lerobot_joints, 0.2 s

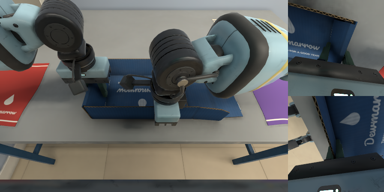R joints 123 23 -85 122 -91 95 9, 392 -46 15, 1 0 -100, 100 0 1, 2. L joints 132 39 -92 116 95 -89 77, 465 143 31, 0 -1 -100, 0 100 -1, 33. Torso joints 257. Base. Head 0 56. Camera 229 0 364, 56 0 -83, 0 -100 0
{"right_j1.pos": 123.2, "right_j2.pos": 22.9, "right_j3.pos": -85.3, "right_j4.pos": 121.6, "right_j5.pos": -90.8, "right_j6.pos": 94.6, "right_j7.pos": 8.6, "right_grip.pos": 2, "left_j1.pos": 132.1, "left_j2.pos": 38.8, "left_j3.pos": -92.4, "left_j4.pos": 115.8, "left_j5.pos": 94.8, "left_j6.pos": -88.6, "left_j7.pos": 76.9, "left_grip.pos": 30, "t1.pos": 256.7, "forward.pos": 0.0, "left.pos": 0.0, "turn_left.pos": 0.0, "pan.pos": 0.0, "tilt.pos": 56.1}

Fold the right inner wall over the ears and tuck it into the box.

{"right_j1.pos": 123.0, "right_j2.pos": 23.2, "right_j3.pos": -85.3, "right_j4.pos": 121.7, "right_j5.pos": -90.8, "right_j6.pos": 94.4, "right_j7.pos": 8.4, "right_grip.pos": 0, "left_j1.pos": 131.5, "left_j2.pos": 38.6, "left_j3.pos": -92.8, "left_j4.pos": 115.8, "left_j5.pos": 94.0, "left_j6.pos": -88.0, "left_j7.pos": 77.1, "left_grip.pos": 29, "t1.pos": 255.6, "forward.pos": -0.1, "left.pos": 0.0, "turn_left.pos": 0.0, "pan.pos": 0.0, "tilt.pos": 56.1}
